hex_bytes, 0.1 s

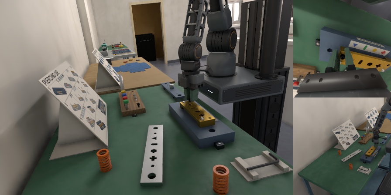R 158 294 747, 0 100 0, 63 0 -78, 17. Base. Camera 371, -4 34 94, 99 11 0

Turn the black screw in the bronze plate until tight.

7FD7E68017FC801532D0B800800800
